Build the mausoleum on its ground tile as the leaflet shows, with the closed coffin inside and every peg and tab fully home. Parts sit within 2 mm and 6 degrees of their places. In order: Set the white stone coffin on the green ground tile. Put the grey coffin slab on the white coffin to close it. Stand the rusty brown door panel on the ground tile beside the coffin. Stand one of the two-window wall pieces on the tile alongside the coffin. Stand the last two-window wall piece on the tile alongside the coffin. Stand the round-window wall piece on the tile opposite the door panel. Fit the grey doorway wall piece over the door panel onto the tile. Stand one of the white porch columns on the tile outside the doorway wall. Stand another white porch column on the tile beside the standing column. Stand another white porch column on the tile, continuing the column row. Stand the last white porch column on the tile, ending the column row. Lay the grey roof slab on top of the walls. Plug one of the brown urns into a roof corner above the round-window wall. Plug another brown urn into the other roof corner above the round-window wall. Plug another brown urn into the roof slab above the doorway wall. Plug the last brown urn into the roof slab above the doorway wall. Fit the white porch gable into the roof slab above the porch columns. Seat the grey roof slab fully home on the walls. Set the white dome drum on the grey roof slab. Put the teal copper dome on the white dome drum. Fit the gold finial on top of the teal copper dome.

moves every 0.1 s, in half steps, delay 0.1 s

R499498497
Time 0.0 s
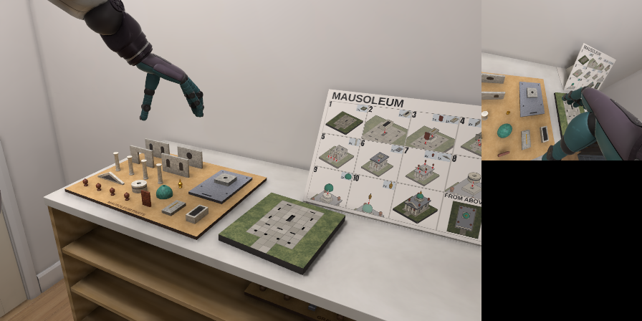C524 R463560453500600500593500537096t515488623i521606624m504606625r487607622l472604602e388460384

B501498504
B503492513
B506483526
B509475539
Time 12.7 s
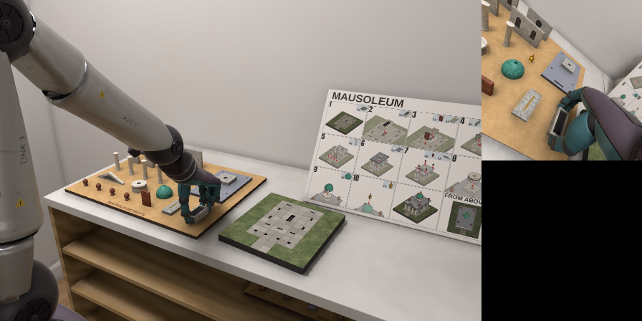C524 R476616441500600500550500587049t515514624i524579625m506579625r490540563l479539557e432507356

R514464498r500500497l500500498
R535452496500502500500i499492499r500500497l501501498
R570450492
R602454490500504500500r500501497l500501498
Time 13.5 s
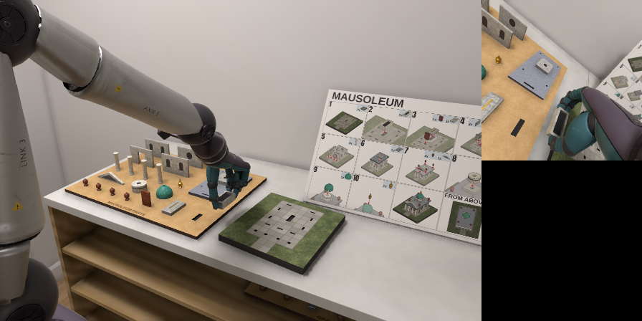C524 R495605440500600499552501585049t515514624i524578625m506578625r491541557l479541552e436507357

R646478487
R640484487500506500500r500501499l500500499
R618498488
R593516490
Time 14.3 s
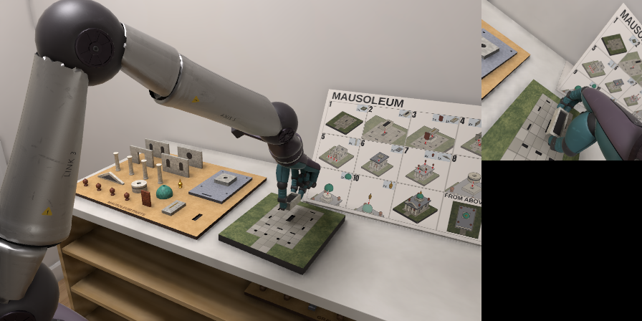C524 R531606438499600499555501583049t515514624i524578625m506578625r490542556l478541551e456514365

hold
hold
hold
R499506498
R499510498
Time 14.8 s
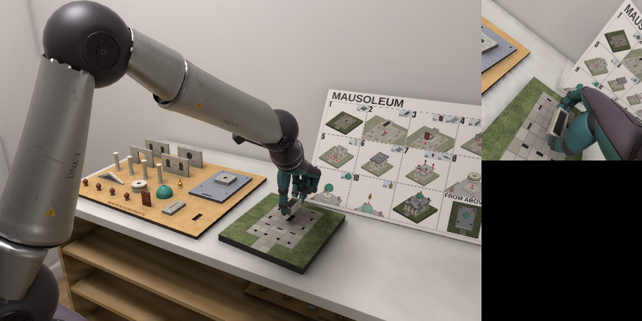C524 R531608438500600499555501583049t515514624i524578625m506578625r490542556l478541551e457514365

R499516498
R499518498
R499516498
R499512498
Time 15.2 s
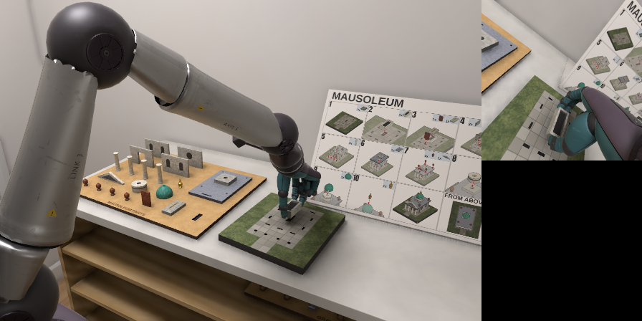C524 R531611437500600499555501583049t515514624i524578625m506578625r490542556l478541551e458515366

R499508498
R499508498
R499508498
R499508498
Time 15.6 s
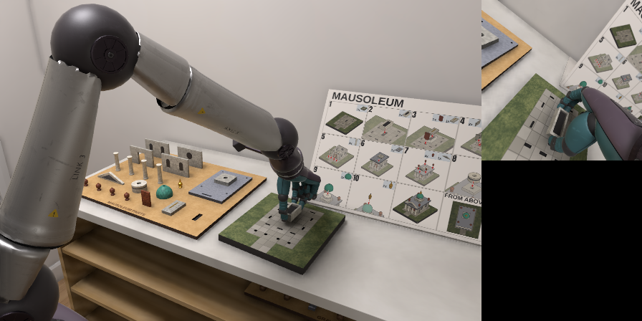C524 R531612437500600499555501583049t515514624i524578625m506578625r490542556l478541551e459515366

R499506498
R499506498
R499506498
R499506498
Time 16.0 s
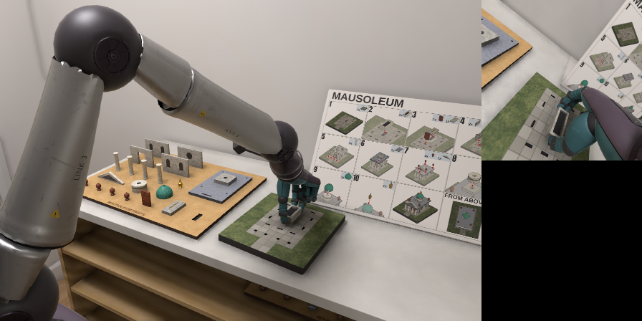C524 R531613437500600499555501583049t515514624i524578625m506578625r490542556l478541551e460515366

hold
hold
R499500498500502500500t500511499i500494499m500494499r500501500
R499498498t500504500i500498500m500498500r500501500
R499494498t500499500i500501500m500501500r500499500
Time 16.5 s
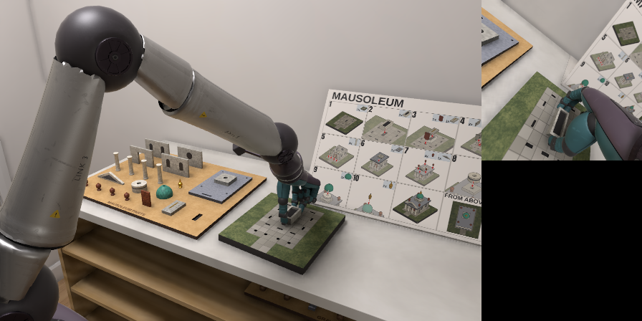C524 R531614437500600499556501583049t515513624i524578625m506578625r490543556l478541551e460515366

R499490498t500497500i500503500m500503500r500499500
R497474499t500495500i500505500m500505500
R496458500t500491500i500511500m500510500r500499504l500500503
R479448502t500493500i500508500l500499503
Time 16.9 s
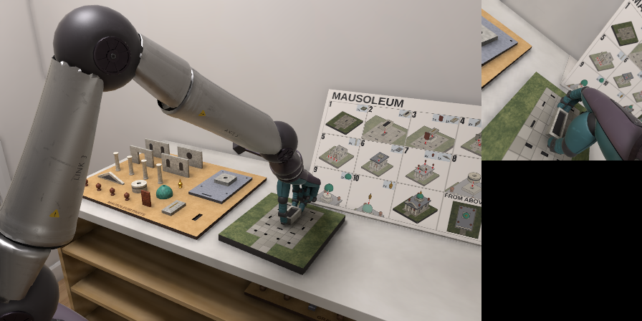C524 R531612437500600499556501583058t515509624i524582625m506583625r490542556l478541551e458515366

R457448507500498500500t500497500m500505500r500499507l501498506
R423460512l500499503
R393474518500496500500r500500504l500500503
R370486521500496500500l500500502
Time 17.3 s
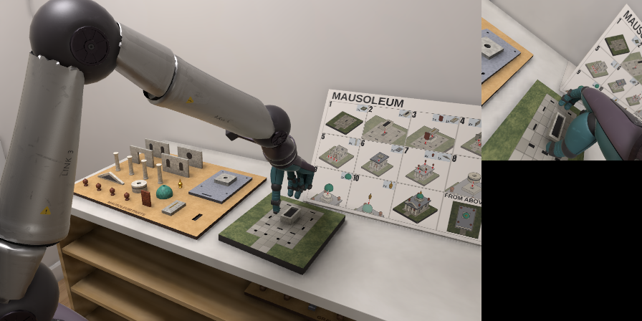C524 R526605438500600499556501583070t515504624i524589625m507589625r490540563l478540556e453512364

R360492523r500500502
R358496524500496500500
R357498525l501500501
R357500525500496500500
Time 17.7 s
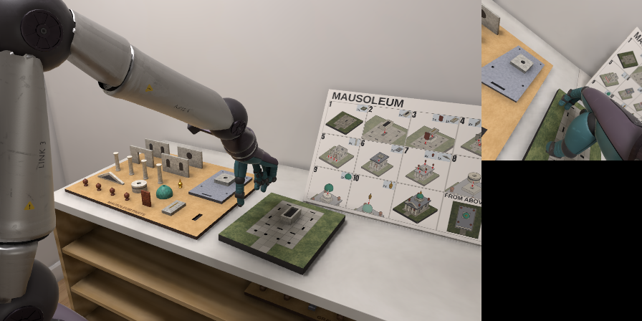C524 R502604442500600499554501584070t515504624i524589625m507589625r490541566l478540558e438508360

R357498525502496499500
R357500525503496501500l500499501
R358500524503496501500
R370510521501496502500
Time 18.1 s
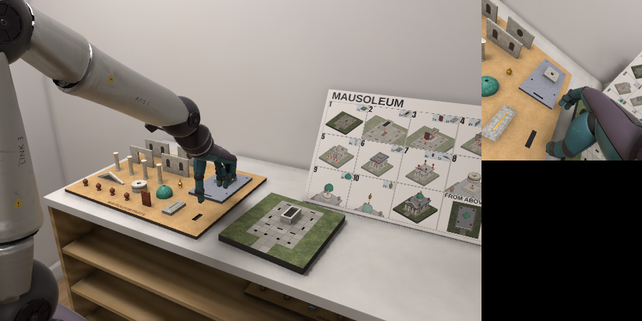C524 R482604446501600500552500585070t515504624i524589625m507589625r490541566l479539559e432507356

R388520518
R420532511
R453536507
R477530503
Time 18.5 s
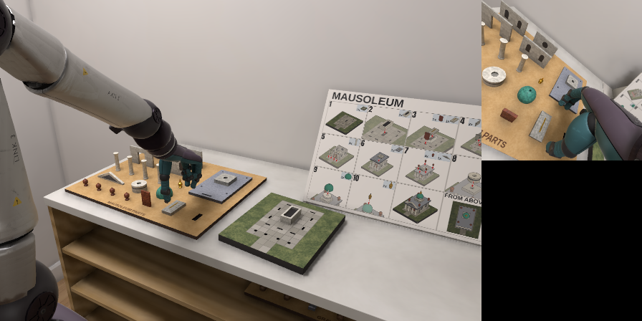C524 R463607449500600500551500586070t515504624i524589625m507589625r490541566l479539560e428506354

hold
hold
hold
hold
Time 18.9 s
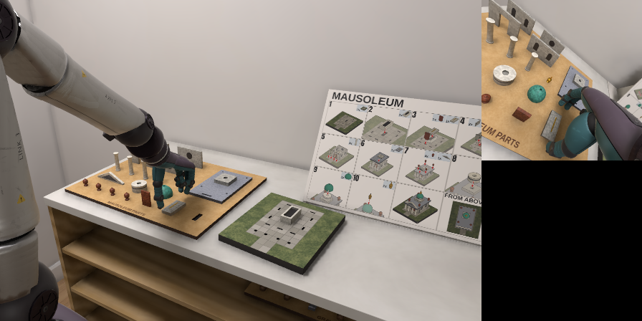C524 R461610450500600500551500586070t515504624i524589625m507589625r490541566l479539560e429507356

R501512497500498500500
R503524497
R503534497
R501534497
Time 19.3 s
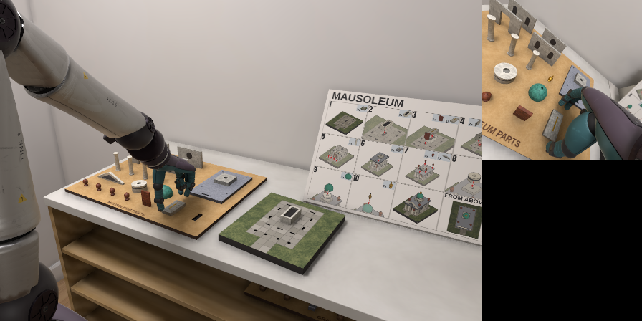C524 R461612450500600500550500587070t515504624i524589625m507589625r490541566l479539560e429507357

R499526498
hold
hold
hold
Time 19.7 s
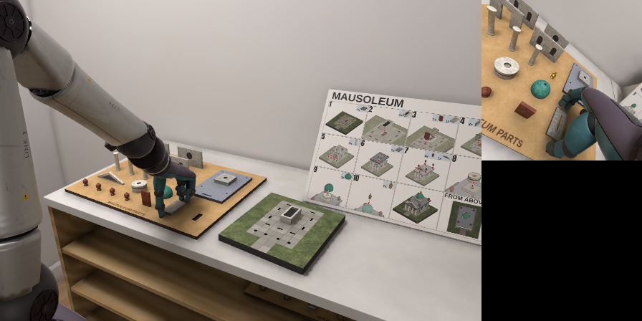C524 R461616450500600500550500587070t515504624i524589625m506589625r490541566l479539560e429507360

hold
Rt500505500i499495500m500495500
hold
Ri500495500
Rt500504500i500495500m500495500
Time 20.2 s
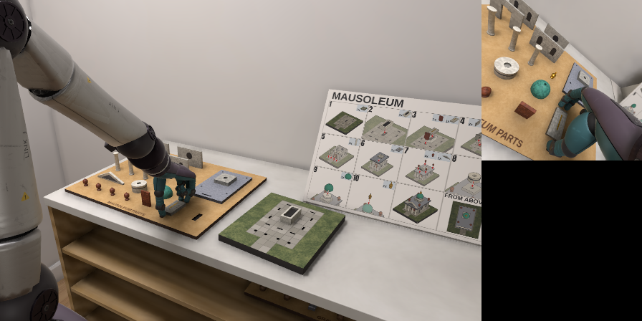C524 R461616450500600500550500587063t515507624i523585625m506586625r490541566l479539560e429507360

Rt500504500i500495500m500495500
R500502496500500500500t500505500i500495500m500495500
Ri500495500m500495500
Rt500505500i500495500m500495500
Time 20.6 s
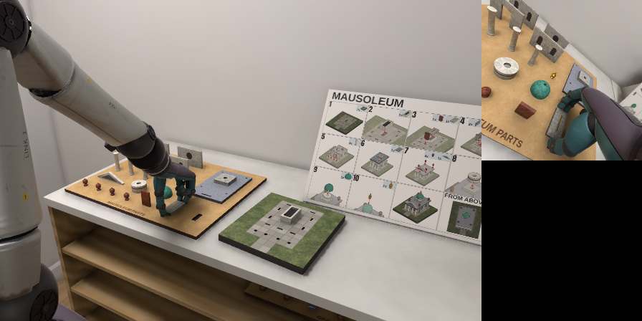C524 R461616450500600500550500587056t515510624i524581625m506581625r490541566l479539560e429507360

R501502497t500502500i500499500m500500501
Rt500506500i500498500m500499500r500500499l500501499
Rt500511499i500496499m500497499r500500497l501500497
Rt500513499i499495499m500496499l501500497
R501498497t501513499i499494499m500494499r500500497l501500497
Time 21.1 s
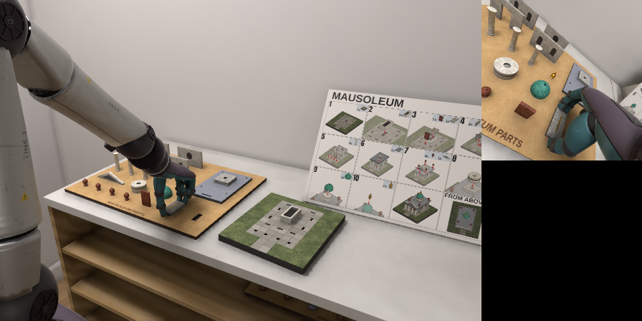C524 R461616450500600500550500587054t515511624i524579625m506580625r490541565l479539559e429507360

R501490497i499493500r500500497l501500497
R509478496r500500497
R522468495r500500497l500500498
R547466489
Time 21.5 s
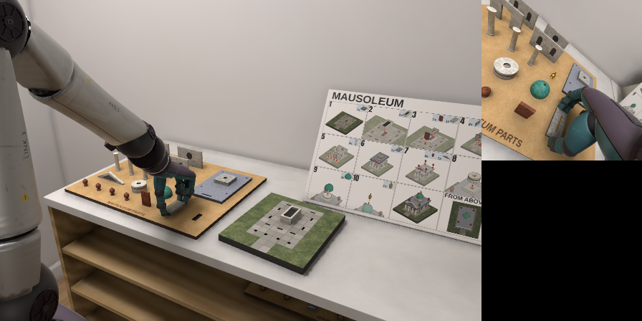C524 R462615449500600500550500587052t515512624i523579626m507579625r491540561l480539555e429507358

R577476483500502500500r500501497l500501498
R606484478
R624492477500504500500
R635496475i500494499r499501499l500501499
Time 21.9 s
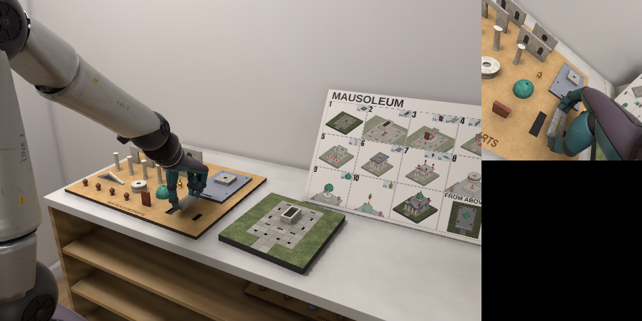C524 R473611447500600500551500586052t515512624i523579626m507579625r491541558l479540552e433507358

R638494473500504500500
R639490470
R639482470r500501499l500501499
R637474471502502499500
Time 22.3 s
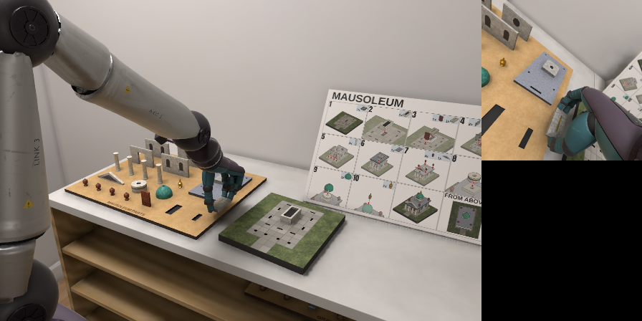C524 R492610444500600500552501585052t515512624i524579625m507579625r490542557l479541552e439508360

R636466472502504499500
R632460473
R624458475
R609470476500502500500
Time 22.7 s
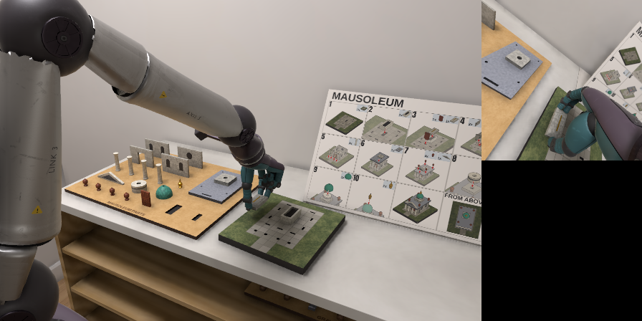C524 R514606441500600500554500584052t515512624i524579625m507579625r490542556l478542551e449510360

R587488481
R559508486
R534526493499502498500
R513530495
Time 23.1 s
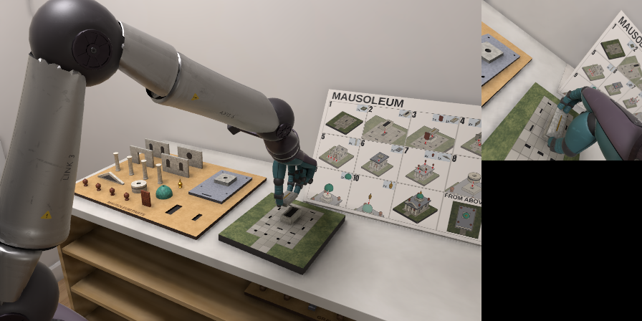C524 R530603438499600500554500584052t515512624i524579625m507579625r490542556l478542551e458513361

hold
R499510498
hold
hold
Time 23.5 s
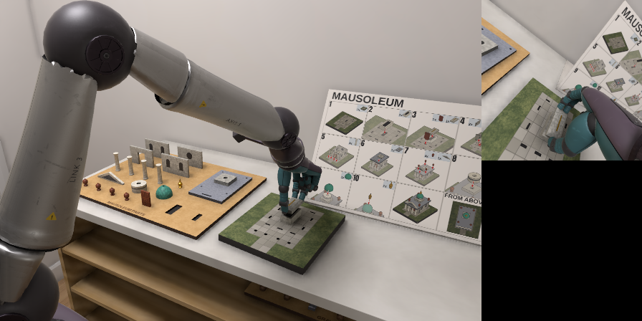C524 R531607437500600500555500584052t515512624i524579625m507579625r490542556l478542551e459514362

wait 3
R499502498501500502500
R500504500499502503500
R500506500
R500506500
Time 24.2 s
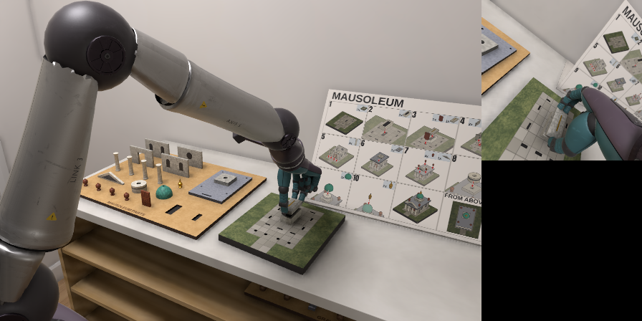C524 R531607437499600500555501584052t515512624i524579625m507579625r490542556l478542551e459514362

R499506498
R499508498
R499508498
R499508498
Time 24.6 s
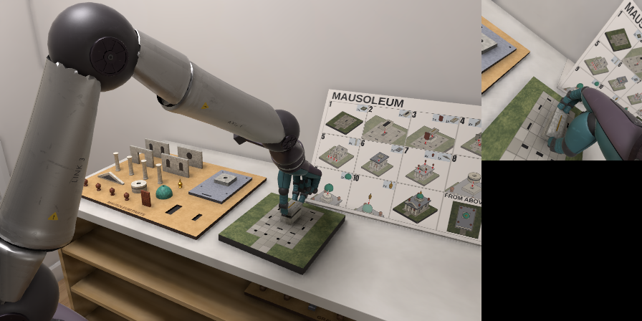C524 R531608438499600499556501583052t515512624i524579625m507579625r490542556l478542551e460515363

R499506498
R499506498
hold
hold
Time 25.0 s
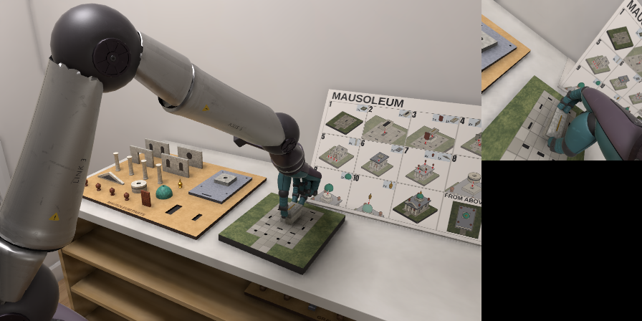C524 R531610438499600499556501583052t515512624i524579625m507579625r490542556l478542551e460515363

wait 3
Rt500506500i500497500m500497500
Rt500501500i500500501m500499500
Rt500498500i500502500m500502500
Rt500496500i500504500m500504500
Rt500492500i500510499m500510500r500499502l500499501
Rt500494500i500508500m500508500r500497503l501497503
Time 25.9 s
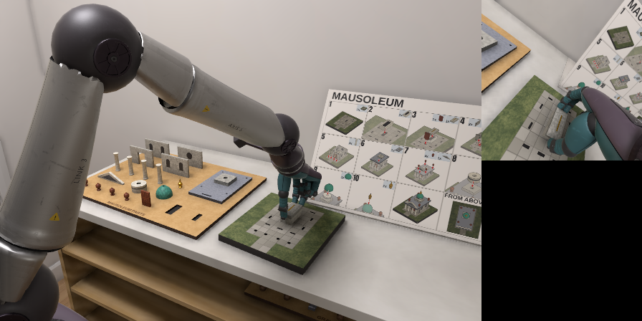C524 R531610438499600499556501583059t515508625i524583626m507583625r490542556l478542551e461515363

Rt500497500r500499506l500498505
Rr500499504
Rt500501500r500500503l500500502
R497496499r500500502l501500502
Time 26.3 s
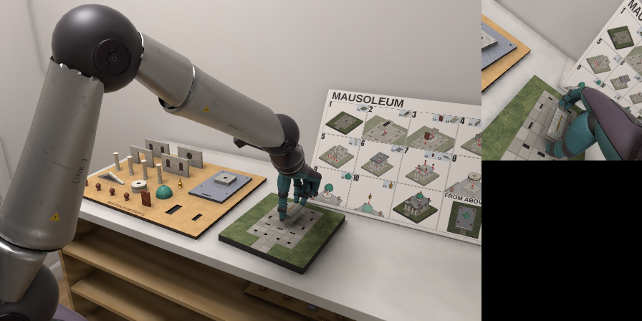C524 R531610438499600499556501583071t515504625i524589626m507589625r490540562l478539556e461515363

R497490499r500500502
R499476498r500500502l500500502
R491464499r500500502l500500502
R479452502r500500502
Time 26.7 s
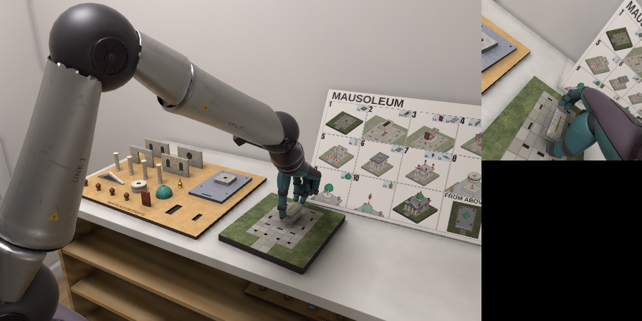C524 R531608438499600499556501583070t515504625i524589626m507589625r490540565l478539558e459514363

R451452507500498500500
R419460514
R389472520500496500500
R372482525
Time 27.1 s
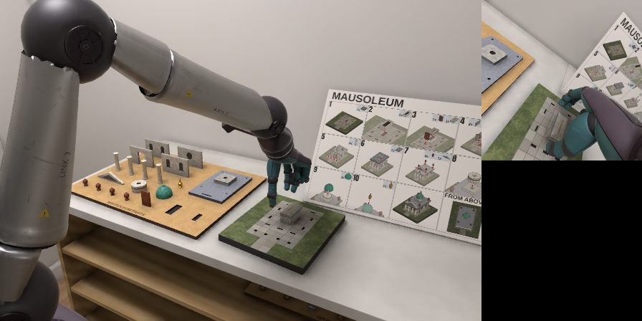C524 R521601439499600499555501584070t515504625i524589626m507589625r490540566l478539559e451511361

R365488525
R361492525502498499500
R361492525502496499500
R361492525
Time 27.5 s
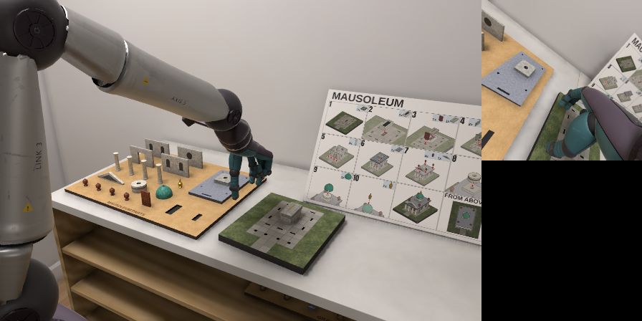C524 R502600443499600499554501584070t515504625i524589626m507589625r490540566l478539559e441508358

R361492525500496500500
R361494525
R361494525500496500500
R361494525
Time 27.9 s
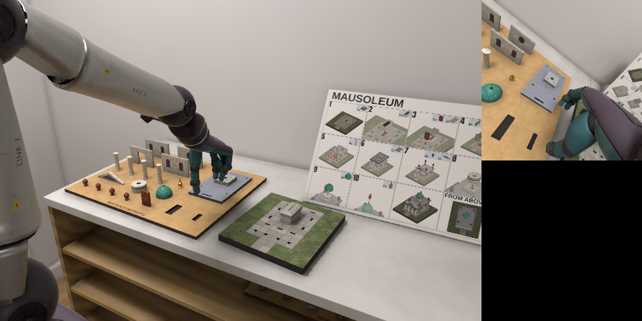C524 R480599447500600499552500585070t515504625i524589626m507589625r490540566l478539559e432506354

R361494525
R361494525501498502500
R369500524
R383510520503498501500
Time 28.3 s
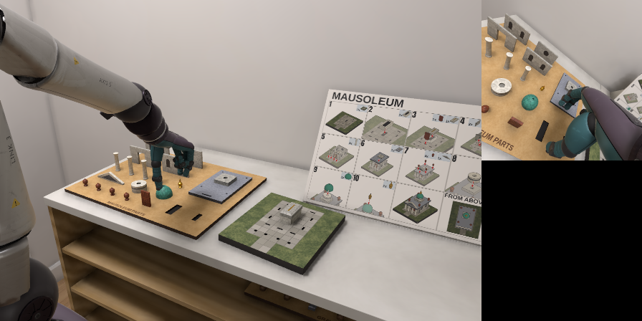C524 R458598451500600500551500586070t515504625i524589626m507589625r490540566l478539559e428506350

R411524515
R441534509
R469532504500498500500
R487522501
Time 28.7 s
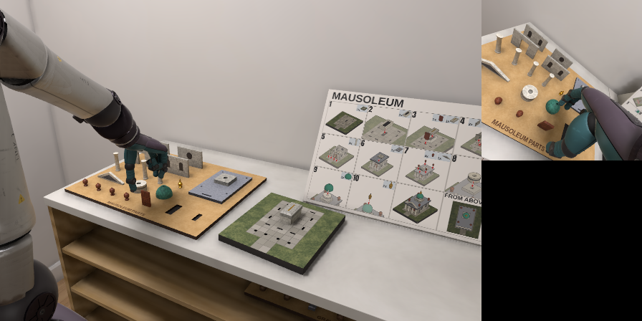C524 R444603454500600500550500586070t515504625i524589626m507589625r490540566l478539559e428506352

hold
hold
hold
hold
R501512497t500505500i500495500m500494500
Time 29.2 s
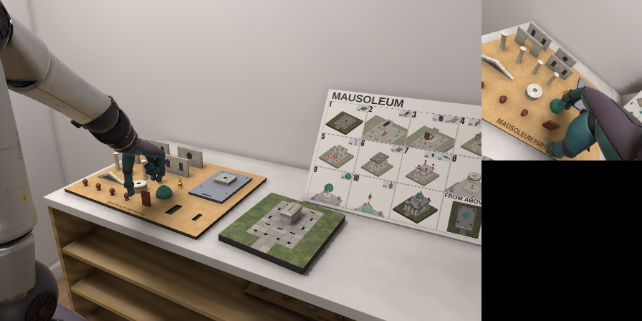C524 R443604454500600500550500587070t515504625i524589626m507589625r490540566l478539559e428506353

R501524497t500511500i500489500m500488500
R501532497t500511500i500489500m500488500
R501532497t500511500i500489500m500488500
R501524497t500510500i500488500m500488500
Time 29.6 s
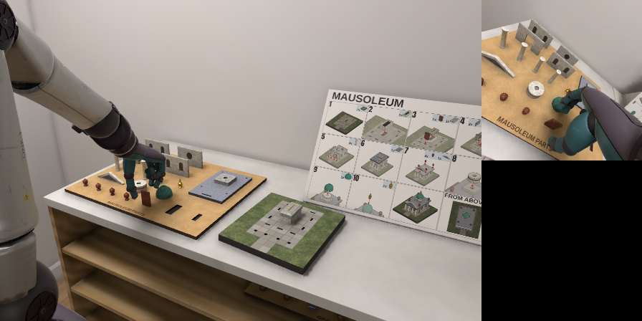C524 R443608454500600500549500587045t515516625i524577626m507576625r490540566l478539559e429506355

Rt500510500i500487500m500489500
Rt500510500i500494500m500495500
Rt500504500i500496500m500497500
Rt500504500
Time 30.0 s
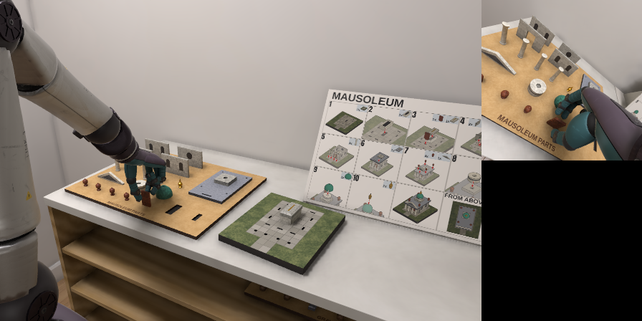C524 R443610454500600500550500587024t515527625i524566626m507566625r490540566l478539559e429507356

Rt500503499i499496499m500497499
Rt500505500i500494500m500495500
Rt500505500m500495500
Rt500504500i500495500m500496500
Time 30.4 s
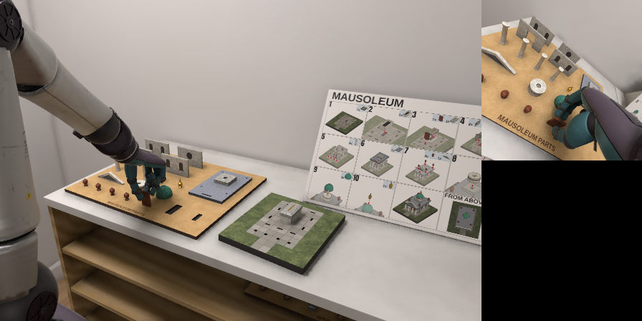C524 R443610454500600500550500587015t515531624i524561626m507562625r490540566l478539559e429507356

Rt500505500i500494500m500495500
Rt500505500i500494500m500495500
Rt500505500i500494500m500495500
Rt500505500i500495500m500495500
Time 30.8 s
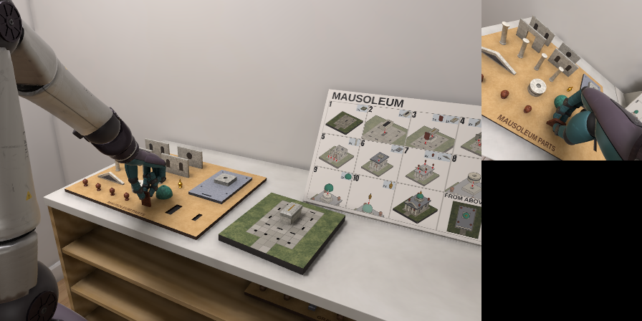C524 R443610454500600500550500587004t515536625i524554626m507556625r490540566l478539559e429507356

Rt500503499i499497499m499499499
Rt501509497i498495498m499497498r500500499
Rt501514495i498494497m499495497r500500497l501500497
R501498497t502515494i498493497m500494497
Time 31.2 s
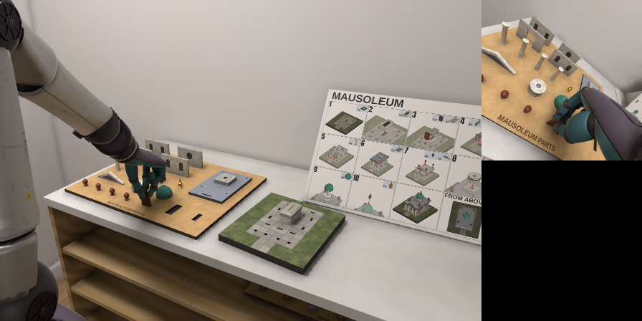C524 R443610454500600500550500587001t515538625i524553626m506555625r490540565l479539558e429507356

R501490497t502515495i498491497m500493497r500500497
R504480498r500500497l501500498
R516470498r500500497l501501498
R535466496500502500500
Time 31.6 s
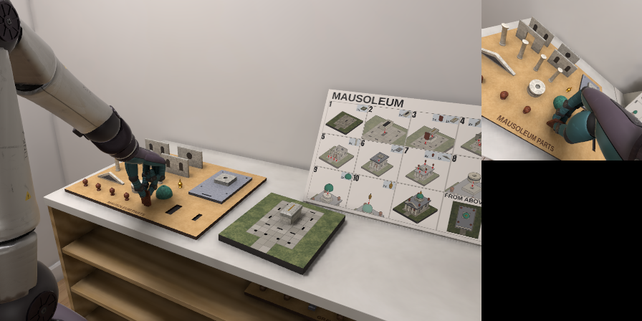C524 R444609454500600500550500587000t515538624i524552626m507554625r490540561l479539555e429507356

R568472496r500500497l500500498
R598480492502504499500
R623490484r500501497l500500498
R634494473
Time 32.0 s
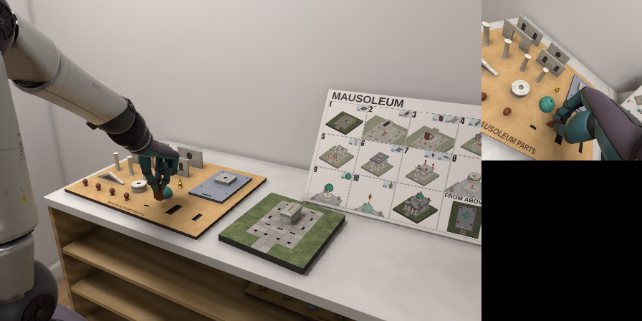C524 R457604453500600500551500586000t515538624i524552626m507554625r491540558l479540553e430506354

R637496460502502499500
R637498450502504499500r499501499l500501499
R634498442501504497500
R633500439501504497500
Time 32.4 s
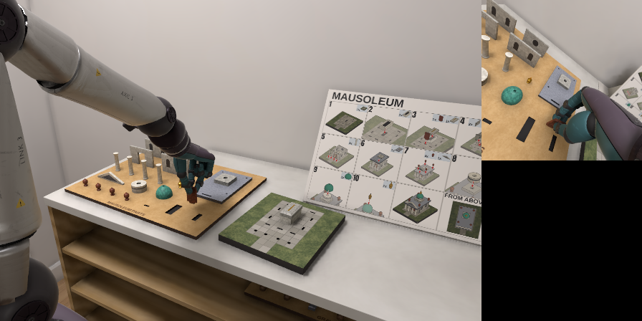C524 R478604447500600501553499585000t515538624i524552626m507554625r490541556l479541551e432507354

R632498437r500502499l500501500
R632494437503502497500
R632490437503502497500
R630484437
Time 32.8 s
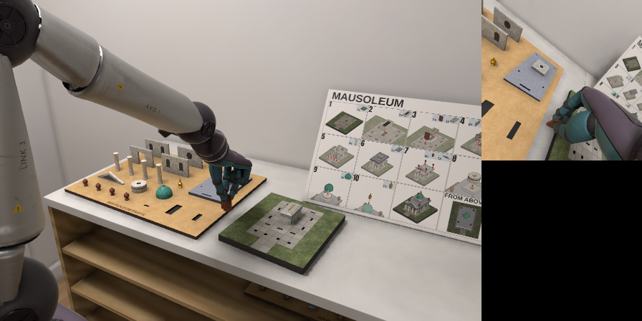C524 R496604439501600502554498584000t515538624i524552626m507554625r490543556l478542551e436507354

R626478439501502497500
R617476443e548510491
R597486451501502497500e546510490
R573502461
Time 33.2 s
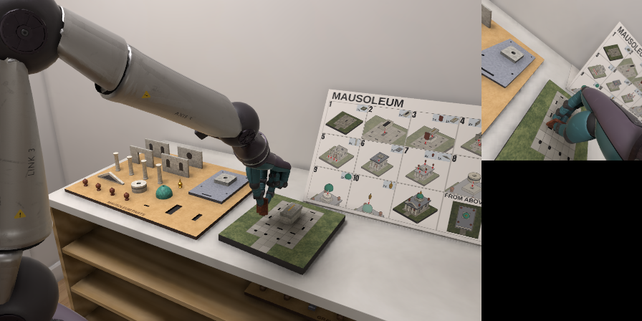C524 R516601430502600502555497584000t515538624i524552626m507554625r490543556l478542551e443508353

R544520475500502500500
R521530487500502500500
R507526495
R501516497
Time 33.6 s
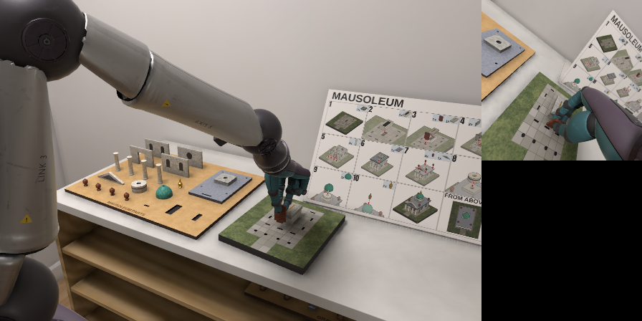C524 R523604426502600502555497583000t515538624i524552626m507554625r490543556l478542551e449509353

R499506498
hold
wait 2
R500500500500504500500
R500502500500510500500
